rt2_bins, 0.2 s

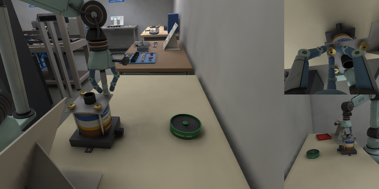R 343 95 174, -1 0 -100, -71 -70 0, 30, tips 0 -23 146, 20 11 146, -20 12 147. Base. Camera 500 -430 431, -4 88 -47, 100 2 -5

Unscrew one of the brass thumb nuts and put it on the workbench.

0 128 128 124 127 126 82 215 128 131 129 126 126 129 131 127 128 128 128 128
